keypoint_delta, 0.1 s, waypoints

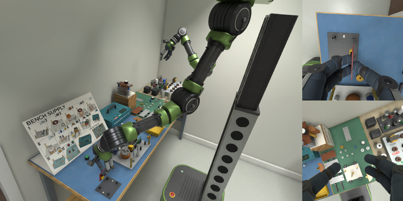R 133 313 1383, -31 93 20, 67 6 74, 42, tips 0 -30 145, 12 29 147, -12 29 146. L -161 656 535, 0 100 0, -87 0 49, 0, tips 0 7 146, 12 -9 146, -12 -7 147. Base. Camera 1556, 4 46 89, 100 -9 0

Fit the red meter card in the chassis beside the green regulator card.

R500500500503500503497500497t500500500i500500500m500500500 L535441551500500501500500501t500496498i500504500m500504498 B500500500
